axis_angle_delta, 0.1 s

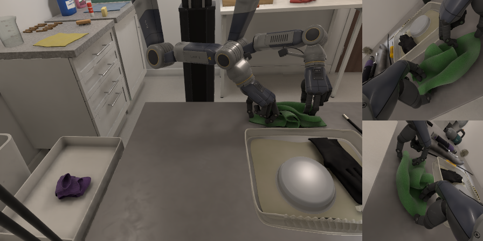R 390 234 777, 1 1 -100, 41 91 1, 39, tips 15 19 124, 24 74 125, 6 74 125, -10 40 66, -22 39 59. L 339 395 778, 0 0 -100, -100 0 0, 39, tips 15 -20 124, 24 -74 125, 6 -74 125, -10 -41 66, -21 -39 59. Base. Camera 1062 78 1267, -79 -14 -60, -11 99 -8

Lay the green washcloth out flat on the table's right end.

right position: 0.0 0.0 -0.2; rotation: -0.88 0.48 -0.03 0.2; gripper: 3.6; thumb: 0.0 0.4 0.0; index: 0.0 -0.3 0.0; middle: 0.0 -0.3 0.0; ring: -0.1 0.0 0.0; little: 0.0 0.0 0.0
left position: 0.0 0.0 -0.2; rotation: -0.18 0.98 0.09 0.2; gripper: 3.5; thumb: 0.0 -0.4 0.0; index: 0.0 0.5 0.0; middle: 0.0 0.5 0.0; ring: 0.0 0.0 0.0; little: 0.1 0.0 -0.1
base: 0.0 0.0 0.0
